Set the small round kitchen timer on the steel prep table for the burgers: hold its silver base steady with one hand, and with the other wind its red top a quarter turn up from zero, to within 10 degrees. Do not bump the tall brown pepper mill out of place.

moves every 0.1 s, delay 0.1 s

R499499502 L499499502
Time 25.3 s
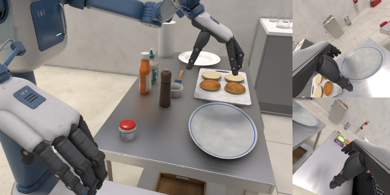C530 R459593338500600500596500473136t521485675i530648677m506649678r482650673l460647646e325494342 L561589455500600500404500527136t521515675i530352677m506351678r482350673l460353646e508565568

Li499500500m500502500
R499498501 L499499501i497500500m500527498r500515502l500503502
Li494500500m500563479r501559491l502531509
Li493500499m502577446r502583458l509576494
Lm503554439r503570425l510586454
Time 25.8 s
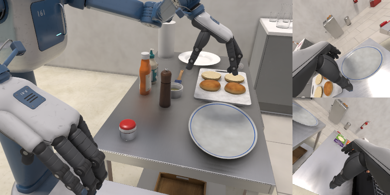C530 R459593338500600500596500473136t521485675i530648677m506649678r482650673l460647646e325494342 L561589455500600500404500527118t521516675i525352677m505401666r483393670l462374654e508565568

Lm502522458r502531435l506554436
Lm501504484l501513452
Lm501501491r501500492l499498479
Lr501500497l501500495
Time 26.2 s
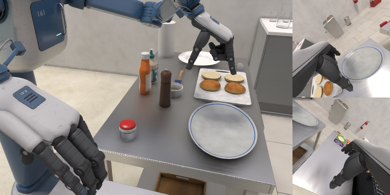C530 R459593338500600500596500473136t521485675i530648677m506649678r482650673l460647646e325494342 L561589455500600500404500527097t521516675i522357678m508438612r485443596l469445591e508565568

Ri499500500m500497500 Lm500500495l501500497
Ri497500500m500473498r500485502l500497502 Ll501500497
Ri494500500m501438479r501441491l502469509 Ll501499498
Ri493500499m502424446r502417458l509424494 Ll501499498
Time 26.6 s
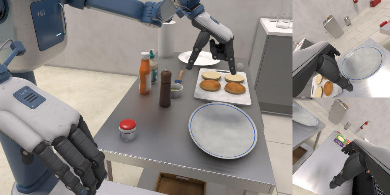C530 R459593338500600500596500473134t521485675i528648677m506631677r482639674l460644647e325494342 L561589455500600500404500527097t521516675i522357678m509438605r486443594l469445586e508565568

Rm503446440r503431425l510414454
Rm502478458r502469435l506446436
Rl501487452
Rm500498491r501500492l499502479
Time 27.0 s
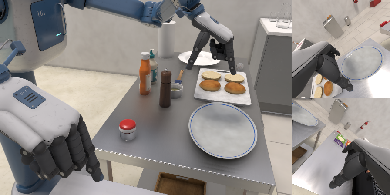C530 R459593338500600500596500473097t521484675i522643678m509563613r485557599l469553598e325494342 L561589455500600500404500527097t521516675i522357678m509438605r486443594l470444585e508565568

Ri500501500m500500493r501500497l501502491 Li500499500
R500500506500496500500t500503501i500498500m500500495 L494500501498499500500t500497501i500502500
R502502514500491500500t500507501i500494500 L486502501496498500500t500493501i500506500
R505504523500484500500t500510501i500491500 L476504500493497501500t500490501i500509500
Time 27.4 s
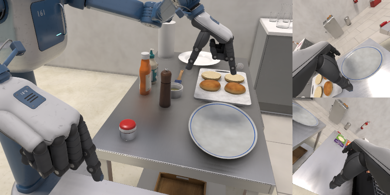C530 R460593339500600500597500477095t522486676i522641678m509562606r486557594l470556585e325495341 L559589454500600498403501526095t522514676i522359678m509438605r486443594l470444584e508567570

R508506531501479500500t500511501i500491500 L469505499490497501500t500489501i500509500
R510508537501474501500t500510500i500491500 L462508499488496502500t499490500i499505500
R511510542501471501500t500510500i500490500 L457510498487495502500t499495500i499504500
R510509541502472501500t500510500i500490500 L459509498487495502500t500496500e489526511
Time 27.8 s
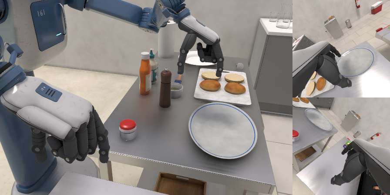C530 R463597352499600500600501510074t522500677i522629678m509562606r486557594l470556584e329508336 L546592453500599483402504520076t521500677i521368678m509438605r486443594l470444584e503578575

R509508536502476500500t499510500i499489500 L465508498489497502500t500499500i500501500
R508506531502480500500t499511500i499489500 L470507499491497503500t501490501i501509501m500500498r500499498l500500498
R507506530501481501500t500510500i500495500 L471508499492497503500t500499500i500501500m500501500r499500500l500501500
R507506531501480501500t500510500i500496500e527578494 L471509498492497502500t500496500i500505500l500501500
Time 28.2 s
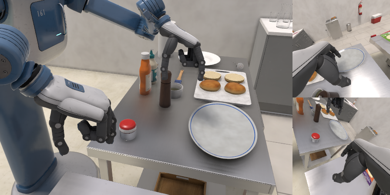C530 R467600367498600501590501543054t521513677i521615678m509562606r486557594l470556584e336532331 L531595450500595467401504514067t522494677i522375679m509438604r486443593l470444583e499587579

R508507533501479501500t501500500i500496500e533576498 L471510499491497501500t500503499i500496499m500500501r500500501l500500501
R509507535501478501500t501509499i501486498m500500497r500501497l500500498e540572502 L469512499490497502500
R510508539501476501500t500501500i500498500m501500500r499500500l500500501e547568506 L466515499490497502500
R511509543501473501500i500501500m500500501r500500501l500500501 L464519498489496502500
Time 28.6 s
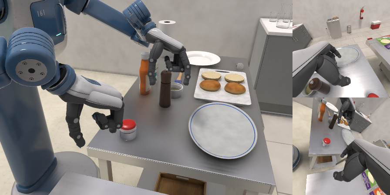C530 R470604380497600501572502569041t522521676i522605677m509562604r486557592l470556583e350559331 L519600449500589455400504508070t521496677i521372678m509438605r486443593l470445584e492598582

R512509547501471502500t499500500i499506501 L462523498488496502500
R513510549500470502500t500501500 L461527498488496502500e471534509
R514510549500469501500 L462530498489496502500e469533510
R514510549501469501500 L464532498489496501500e467533511
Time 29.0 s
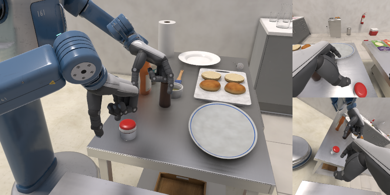C530 R475609399495600500537502593043t521522677i521611678m509562606r486557594l470556585e375580339 L504610446502580440400503501070t521497676i522371678m509438605r486443594l470445584e480613586

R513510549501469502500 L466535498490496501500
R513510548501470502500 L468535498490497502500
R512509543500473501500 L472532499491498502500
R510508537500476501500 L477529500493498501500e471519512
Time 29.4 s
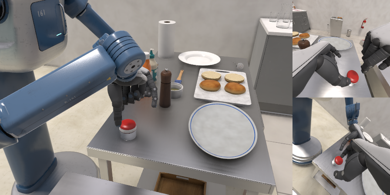C530 R481614419494600499492501600043t521522677i521611678m509562606r486557594l470556585e401590351 L490624444504571429400501496070t521497676i522371678m509438605r486443594l470445584e464626591

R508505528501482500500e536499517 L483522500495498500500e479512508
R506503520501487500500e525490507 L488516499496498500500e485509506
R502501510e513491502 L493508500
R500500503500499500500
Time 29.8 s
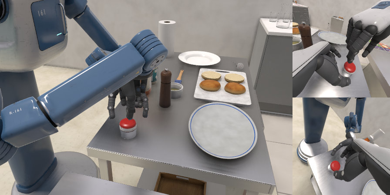C530 R484616430493600497467500594043t521522677i521611678m509562606r486557594l470556585e412588355 L484633443506566425400500493071t521497676i522371678m509438605r486443594l470445584e457630593

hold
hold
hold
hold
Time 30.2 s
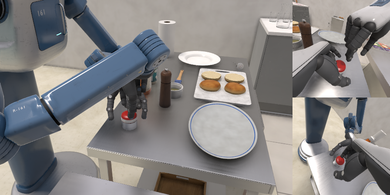C530 R484616430494600497467500594043t521522677i521611678m509562606r486557594l470556585e412588355 L484633443506566425400500492071t521497676i522371678m509438605r486443593l470445584e457630594

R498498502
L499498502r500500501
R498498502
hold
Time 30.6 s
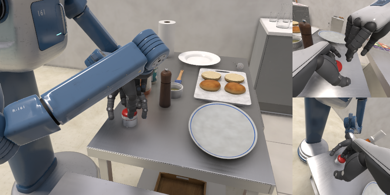C530 R484616430494600498467500595043t521522677i521611678m509562606r486557594l470556585e412588355 L484632444506566425400500492070t521497676i522371678m509438605r486443594l470444584e457630594

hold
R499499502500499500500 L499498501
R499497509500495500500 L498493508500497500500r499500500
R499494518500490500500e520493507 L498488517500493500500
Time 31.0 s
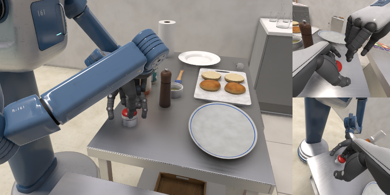C530 R484616431494600498466500594043t521522677i521611678m509562606r486557594l470556585e413588356 L484632444506566425400500492071t522497676i522371678m509438605r486443594l470444585e457630594

R500489528500485500500e530481507 L495487524499487500500
R500486533500482500500e536474509 L492491527499481500500
R499490534500481500500e537479515 L488499527500479500500r501500500
R499498532500482500500e533482516 L485505526501480500500
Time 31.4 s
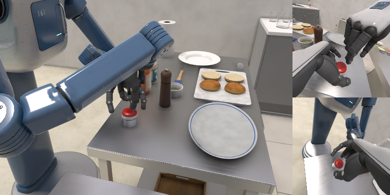C530 R484612442494600496445500584043t521522677i521611678m509562606r486557594l470556585e426579360 L482628454521565427404499471071t522497676i522371678m509438605r485443594l469444585e448636591

R499507525500486500500e525490515 L486509522501484500500
R499510517500490500500e517493511 L489508517500488499500
R499508509e508497505 L493506510500493499500
R500501504501499500500
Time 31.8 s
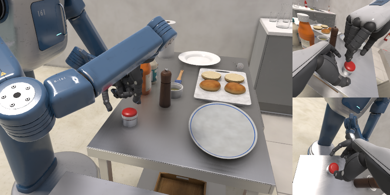C530 R484615451495600494430501572043t521522677i521611678m509562606r486557594l470556585e434575364 L478632463536565433412500452071t522497676i522371678m509438605r486443594l470444585e439641590

hold
R499499500
hold
hold
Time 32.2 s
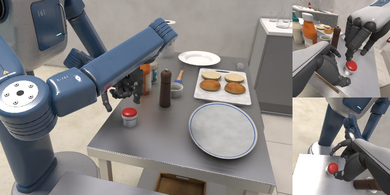C530 R484615451495600495430500572043t521522677i521611678m509562606r486557594l470556585e434576364 L478632463537565434413500451071t522497676i522371678m509438605r486443594l470444585e439641590

R499504501 L503507497t500495500i500505500
R500509500 L507515492t500492500i500508500e503499498
R500516499 L509520488t500489500i500511500e504499496
R500520499 L510519486t500489500i500511500e503499494
